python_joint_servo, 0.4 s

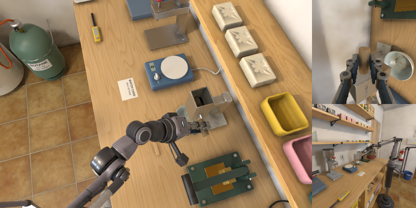R joints 13 -4 111 -37 47 -42, 478 -213 233, 57 -58 -58, -41 41 -81, 21. Camera 240 -177 867, 35 18 -92, 48 -88 1
arm.servo_j([0.219, -0.061, 1.929, -0.647, 0.814, -0.737])
arm.gripper.move(0.021)

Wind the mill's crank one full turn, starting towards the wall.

arm.servo_j([0.159, -0.106, 2.062, -0.681, 0.853, -0.679])
arm.gripper.move(0.017)
